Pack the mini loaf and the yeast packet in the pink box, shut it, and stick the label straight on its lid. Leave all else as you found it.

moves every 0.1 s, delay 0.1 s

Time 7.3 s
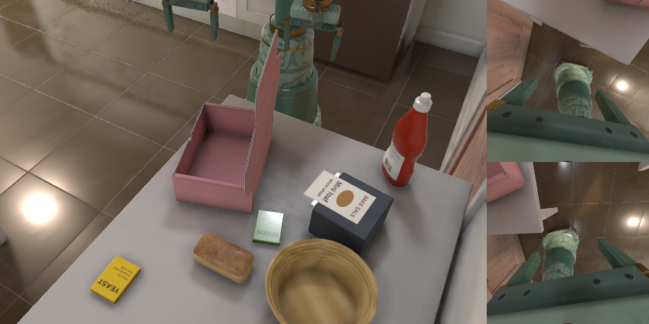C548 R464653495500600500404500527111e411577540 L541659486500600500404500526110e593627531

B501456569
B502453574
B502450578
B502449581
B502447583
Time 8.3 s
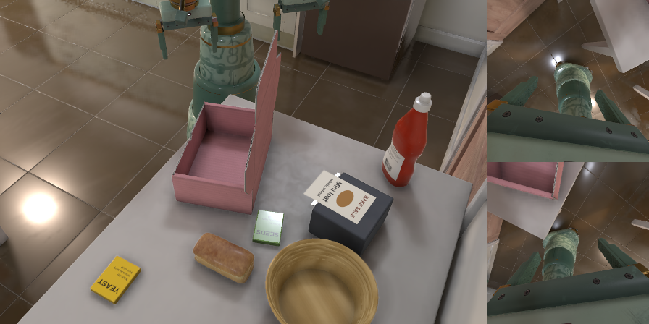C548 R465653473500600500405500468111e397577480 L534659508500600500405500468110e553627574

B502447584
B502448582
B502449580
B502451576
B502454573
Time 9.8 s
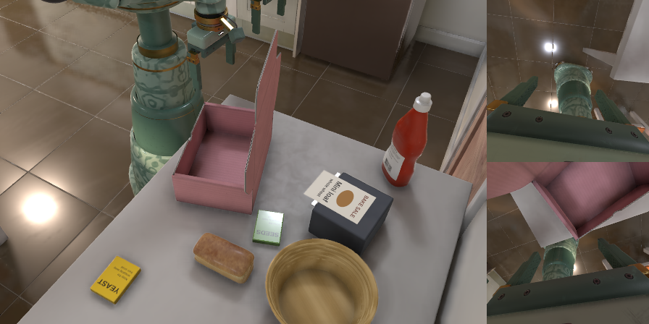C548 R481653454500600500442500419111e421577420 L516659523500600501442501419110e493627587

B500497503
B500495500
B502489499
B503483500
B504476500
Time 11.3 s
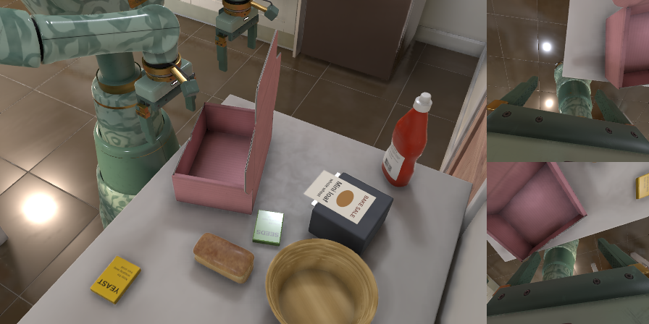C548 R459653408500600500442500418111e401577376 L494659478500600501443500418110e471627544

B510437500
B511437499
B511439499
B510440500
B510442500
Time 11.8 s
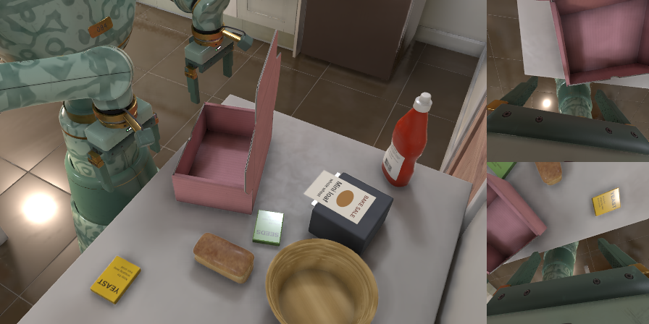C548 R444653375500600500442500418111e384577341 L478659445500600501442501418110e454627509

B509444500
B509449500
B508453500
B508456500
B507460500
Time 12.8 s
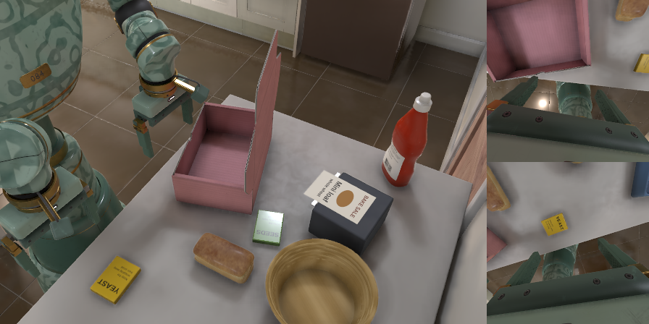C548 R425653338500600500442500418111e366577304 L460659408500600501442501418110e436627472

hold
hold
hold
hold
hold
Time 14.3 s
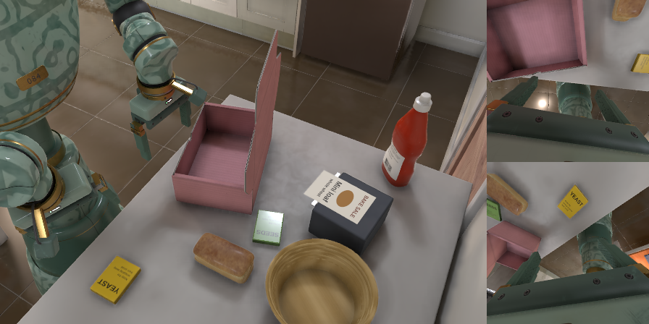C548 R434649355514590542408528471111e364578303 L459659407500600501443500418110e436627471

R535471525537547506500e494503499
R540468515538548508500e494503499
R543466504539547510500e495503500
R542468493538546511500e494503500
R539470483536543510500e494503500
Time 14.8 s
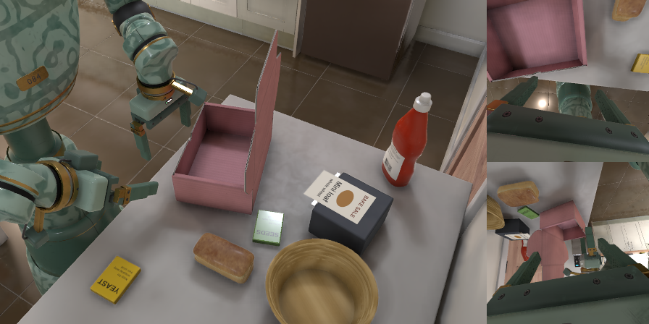C548 R452635362547560565417505555111e362579302 L460659407500600501443500418110e436627471

R533476478533537509500e494503500
R527482476528532508500
R521487477523526507500
R514491483516518505500
R508495490509510502500
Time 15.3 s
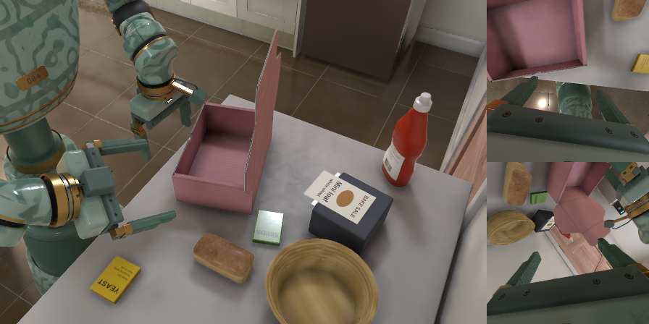C548 R467625350576538553465456582111e360580302 L459659407500600501442501418110e436627471

hold
hold
R499500500500500500500
hold
hold
R501499500501502500500
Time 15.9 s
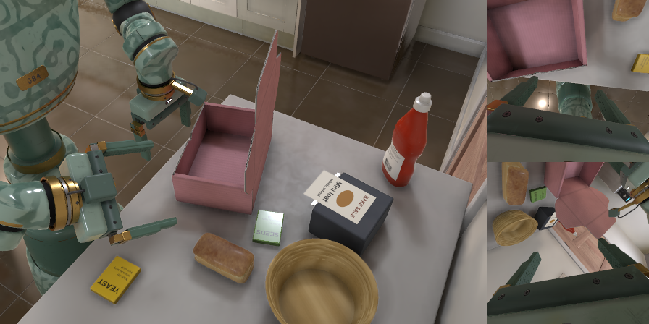C548 R468625349577537551468453582111e359581303 L459659407500600501443501418110e436627471

R502498498505505501500
R504497495511509503500
R506498492516513505500
R507498488521518507500
R507499484527522509500
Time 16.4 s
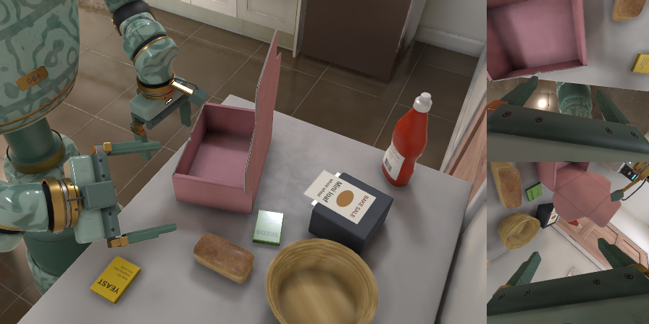C548 R470624346583533545483437576111e359582303 L459659407500600501442501418110e436627471

R507502478532527510500
R505507473536530511500
R501513469540534512500
R497519465543538513500e494511504
R492525464546541514500e495509504
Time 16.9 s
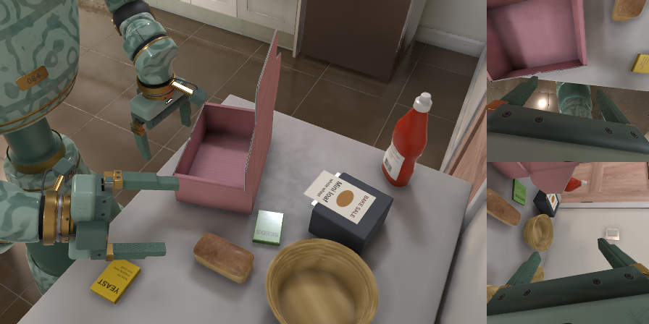C548 R472629331594532512531405509111e355587304 L459659407500600501442501418110e436627471

R487532465547543514500e497509504
R482537471547545514500e501510505
R479539480544545515500e506509506
R478538491539542516500e511507506
R479534502534538517500e515505506
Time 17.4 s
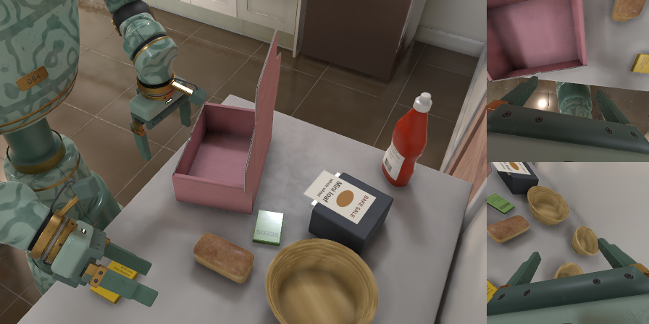C548 R464646318579557480524440423111e355590306 L460659407500600501443501418110e436627471

R478531513531534518500e518504506
R478525521527531519500e520502506
R477520526524527520500e521501506
R477514529520523520500e520500506
R477510531517520519500e519499506
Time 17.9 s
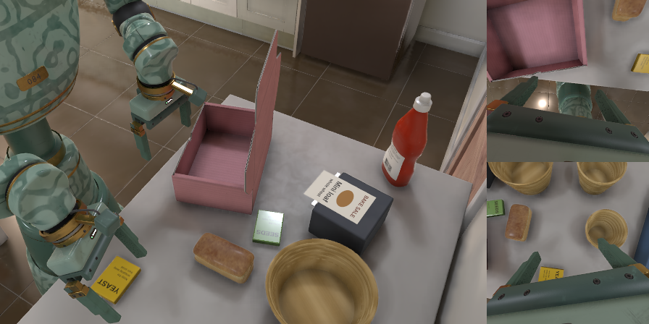C548 R452660326542589481482488402111e363592310 L459659407500600501442501418110e436627471

R478505530515517518500e517499506
R479501528512514517500
R482499525510510515500
R485498522508508513500
R488497516505506511500
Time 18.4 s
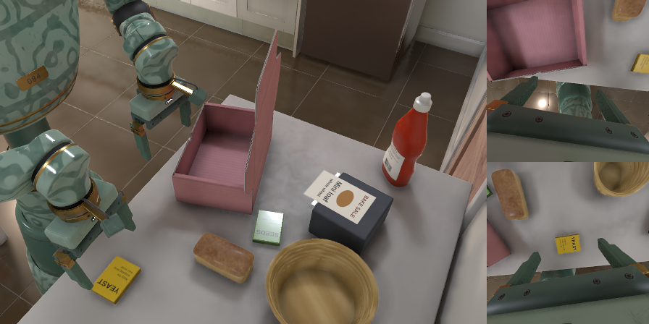C548 R441662340510599496458500409111e371592312 L459659407500600501442500418110e436627471

R492497512503504508500
R495498508502502504500
hold
R499499501501500501500
hold
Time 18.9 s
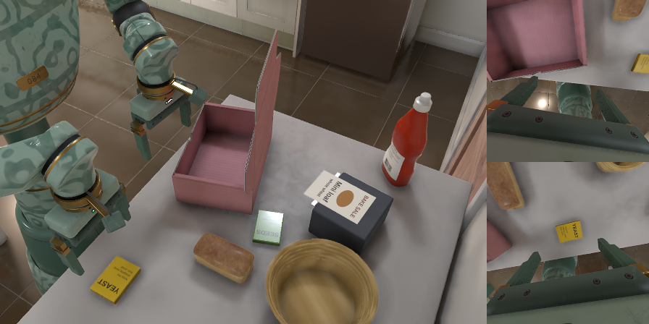C548 R437661345500600500453500412111e374591313 L459659407500600501442501418110e436627471

hold
R500500500 L503497495499500498500
R500500500500500500497 L506494488497499496490
R499502499 L512489478495498492500
R499503499 L517485469493497489490
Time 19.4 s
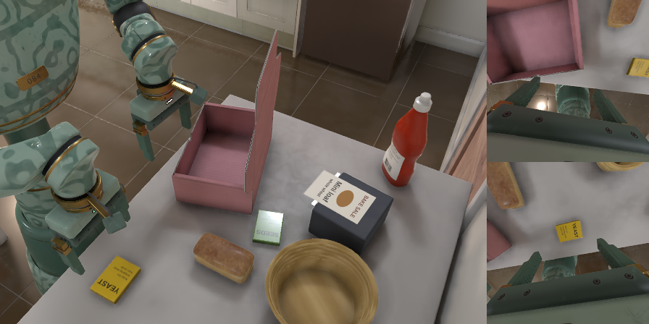C548 R438661345500600500453500412108e375591313 L461657404504600498443501418100e436627469

R499504499 L520482463491497486500
R499504500500500499495 L521480460490497485491
R499504500 L522479460490497485500
R499503500 L521479460490496485493
R499503500 L521480461490496485500
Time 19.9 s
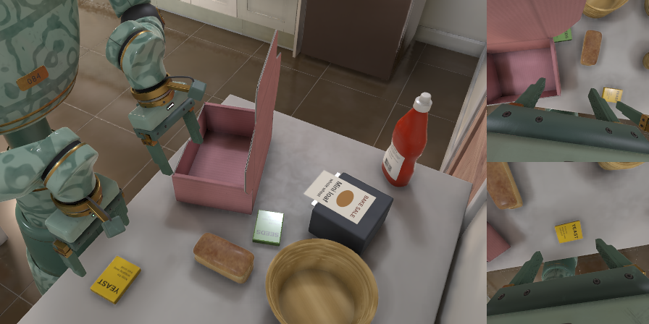C548 R437663344500600500453500412103e374592314 L474647382532593483449502414076e445622457

R499503500499500500497 L519481465490497487500
L514485474493498490500
R500501500 L508490484495499493500e510493493
L504495493
L502498499499500499497
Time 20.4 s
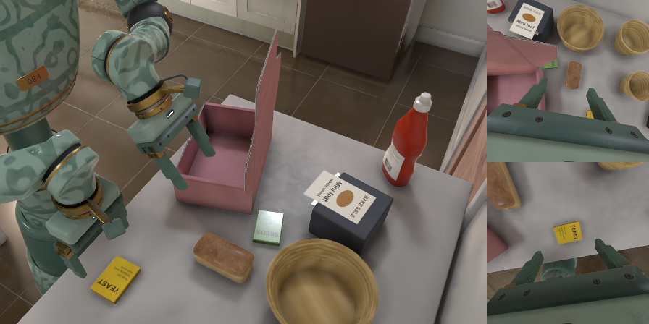C548 R437664344500600499453500412100e374593314 L480640370547585475453500412076e450618451

hold
L499500500
hold
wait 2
R500502500e498505501 L500502501
R500508500e498511501 L500508501e500508501
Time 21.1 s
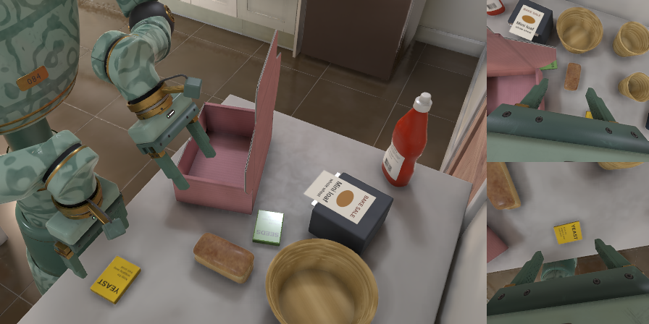C548 R437664344500600499453500412100e373594314 L480640370547585475453500412073e450618451

R499517501e499518500 L500517500e500516500
R499524501e500522500 L500524500e500522501
R499527500e501524500 L500527500e501523501
R500524500e501523499 L499524500e501523501
R500521501e501522498 L499521500e500523499
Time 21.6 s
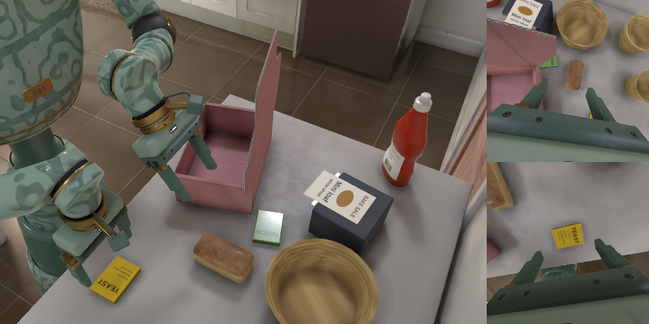C548 R437675344500600499453500412100e373605314 L480652370547585475453500412073e450629452

R500521500e501522498 L500521500e500523499
R500518500e501520497 L500518500e500523499
R500511500e501516496 L500511500e500520497
hold
hold
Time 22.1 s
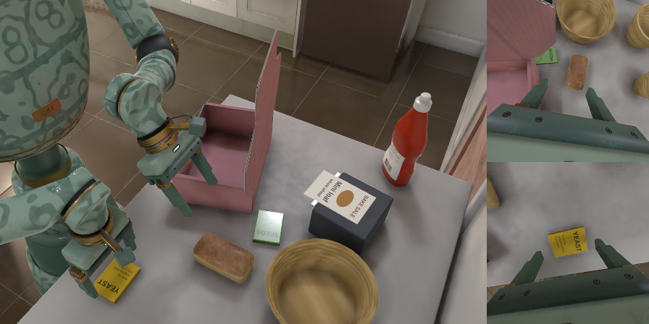C548 R437684345500600500453500412100e374613313 L480660370547585475453500412073e450638451

hold
hold
hold
R500507500501499500500
R500515500
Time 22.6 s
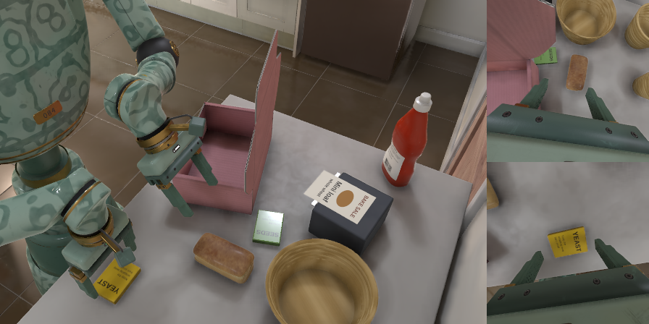C548 R437684344500600500453500412100e374614313 L480660370547585475453500412073e450639451

R499523500
R499526500
R500520500500500500500
R500511500
R500505500
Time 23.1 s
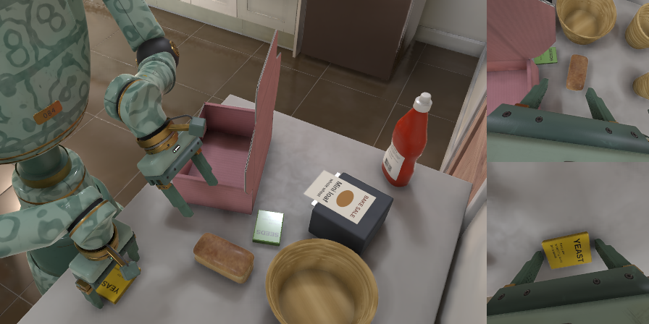C548 R437694344500600500454500411100e374618316 L480660370547585475453500412073e450639451

hold
hold
R500503500501500499473
R500501500
hold
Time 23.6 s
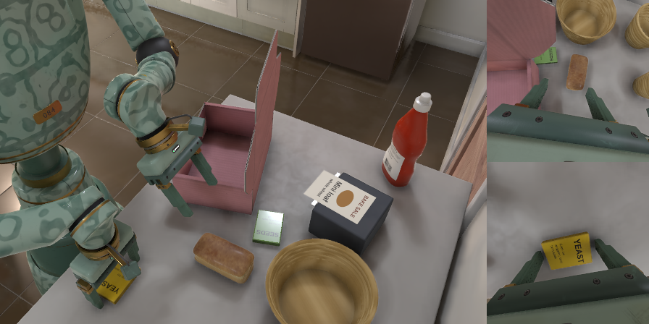C548 R437694344499600500454499411075e374618316 L480660370547585475453500412073e450639451

R501501501501499499497
hold
hold
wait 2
R501497501
R501492501
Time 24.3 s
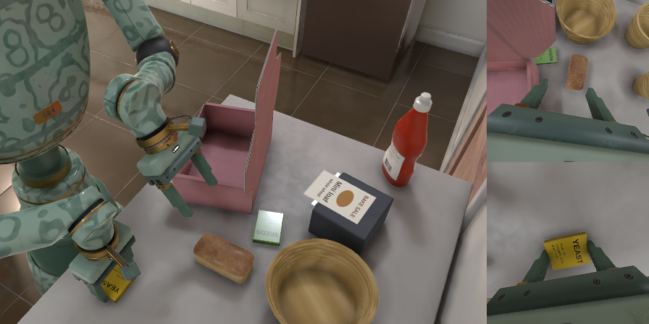C548 R436694344499600500454499411070e374618316 L480660370547585475453500412073e450639451

R499481497
R495470493
R494468492
R496481495
R499495499500500501500
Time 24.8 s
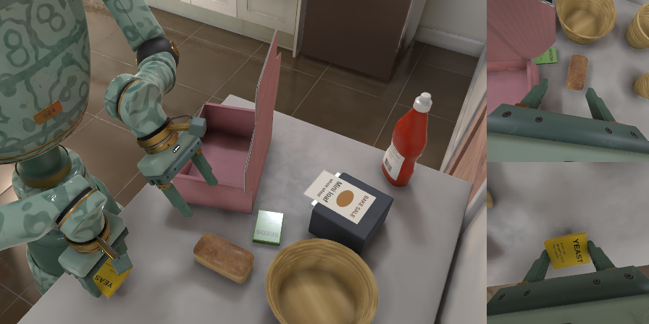C548 R435682342501600501454501411070e371612311 L480660370547585475453500412073e450639451

R500500500
hold
hold
R496485495 L499499500
R492470489499499500500
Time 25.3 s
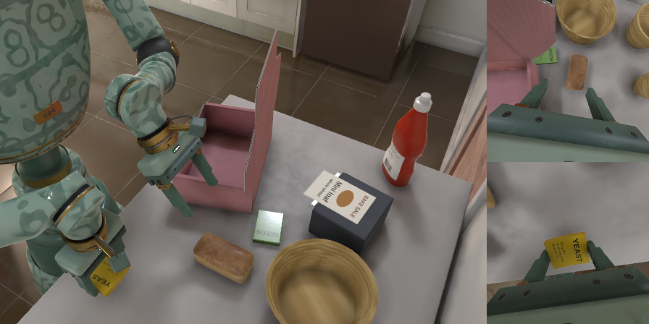C548 R435682342500600500454500411070e372612311 L480660370547585475453500412073e450639451

R491465485499496500500
R491469485500492501500
R493477485500488501500
R495485485500485500500 L500501499
R495491486500482500500 L499506493
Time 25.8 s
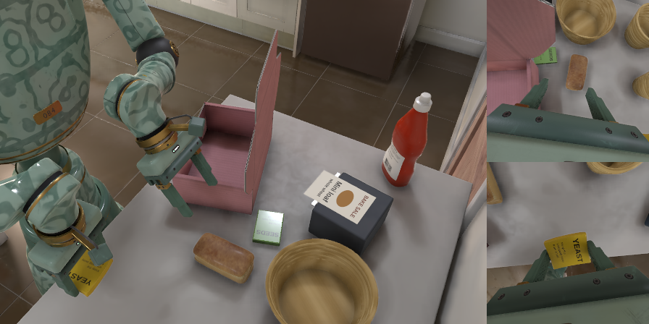C548 R431668334500600500464499407070e367603304 L480660370547585475453500412073e450639451

R495493486500481500500 L499512484
R495494485499481500500 L501518479
R495494486500481500500 L502522478500501500500
R495494486500481500500 L505525483
R495493486500481500500 L508525489
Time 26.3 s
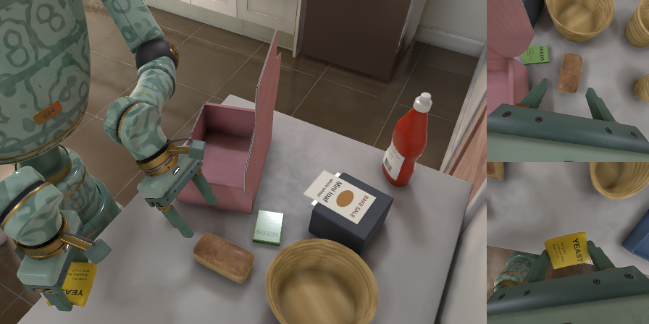C548 R429663326500600500501500400070e361600301 L481669361546585475452500412073e451636445

R495493486499481500500 L507521494
R495494486499481500500 L505513497
R495494487500481500500 L502506499
R495494486500481500500
R495494487500482500500
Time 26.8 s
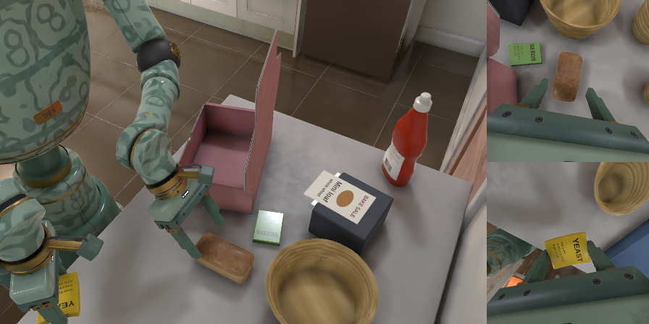C548 R426661319500600500532500405070e357599300 L484676358546585475452500412073e452635444

R495494488500483500500
R497495491500487500500
R498497494499492500500
hold
R499499500500499500500
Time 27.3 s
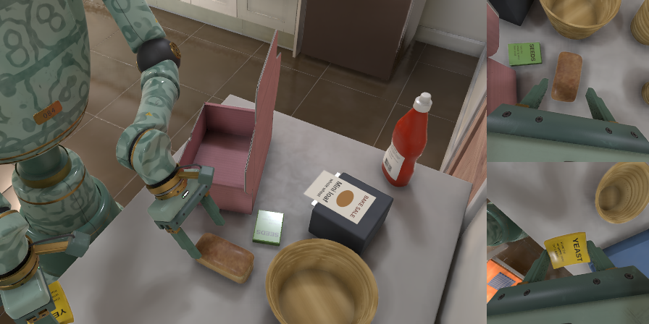C548 R425658314500600500555500417070e354597299 L484676358546585475452500412073e452635444

hold
R500500500
R500500500 L500501500
L502505499
L505510498500501499500
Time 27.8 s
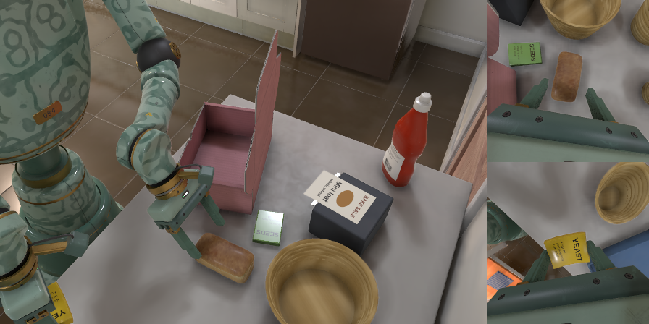C548 R424658313500600500556500417070e354597299 L484677358546585475452500412073e452635444

L509517496e506495497
L512523494e506493494
L511524494e504494492
L508521495
L505514498
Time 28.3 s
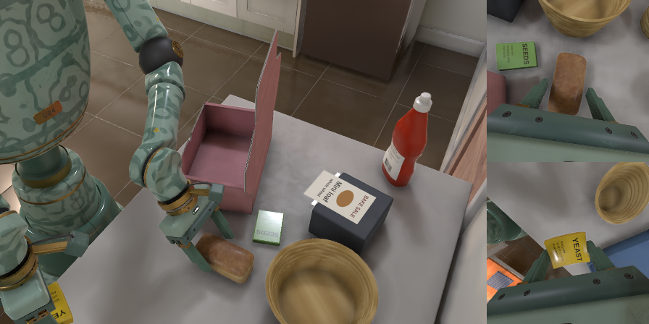C548 R425658313500600500556500417070e354597299 L488686356547585475452501412073e454633441

L501507500
L499503500
hold
hold
L500499500499500500475
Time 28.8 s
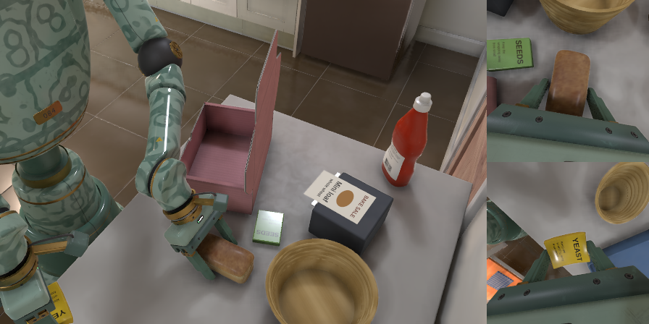C548 R424658313500600500556500417070e354597299 L489691355547585475452501412073e454632440

hold
hold
hold
hold
hold
R500499500500497500500 L499497501
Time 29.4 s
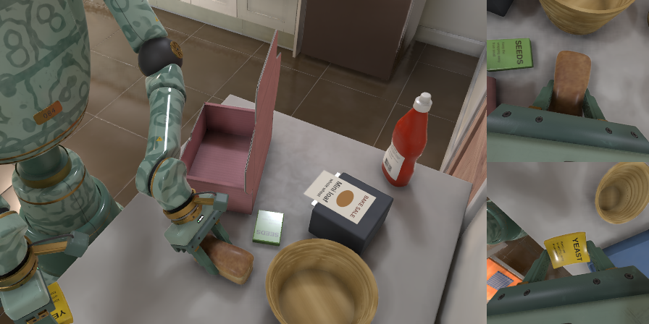C548 R424658313500600500556500417070e354597299 L489691355547584474452500412049e454632440

R499499499500494500500 L498492502
R499499497499489500500 L494484504
R498499496499485500500 L489475507
R498499496500483500500 L483464512
R498499496500483500500 L478457515e494508513
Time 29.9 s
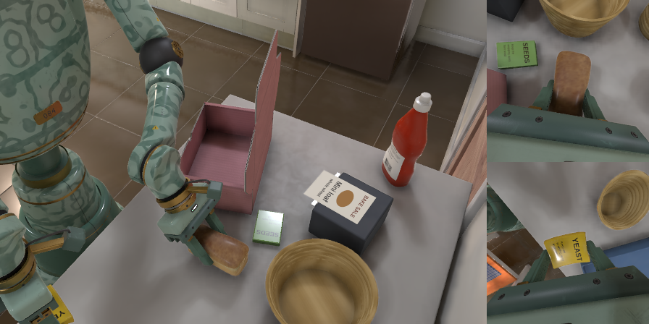C548 R424658312500600499572500431070e353597299 L485680358547584474451500413049e453635444

R499499497500487499500 L476454517e491509510
R499499498500492499500 L476455516501500500500e488509506
R499499499500496500500 L477459515501504500500
L480463512500508500500
L486474508500508500500
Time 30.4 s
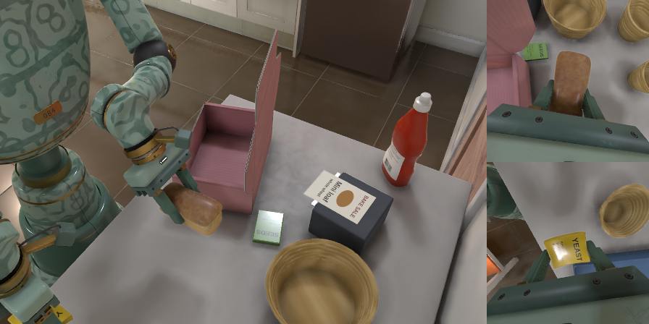C548 R424658311500600500581499442070e352597299 L473659366545584471446500416049e448639449

R500500501 L491484505501506500500
L496492502501504500500
L498497500
hold
hold
hold
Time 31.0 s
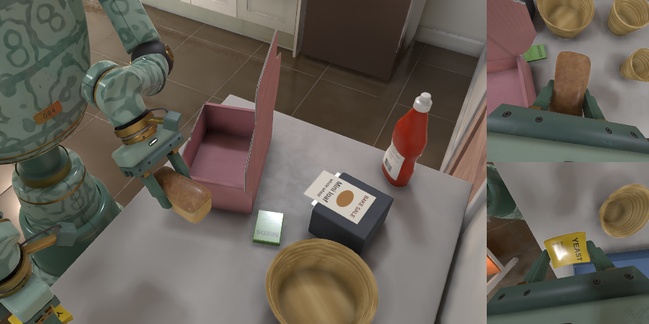C548 R424658311500600499581499442070e352597299 L471654367543585469441500419049e447639449

hold
B499501504
B497504515
B494507531
B491511547
B489514560
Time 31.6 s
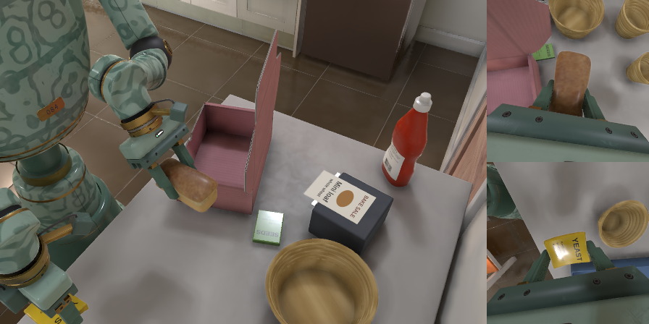C548 R432658318501600500586499448070e363597301 L475654378545585472448500415049e445639458

B487516568
B487516571
B487516571
B488514565
B489513556
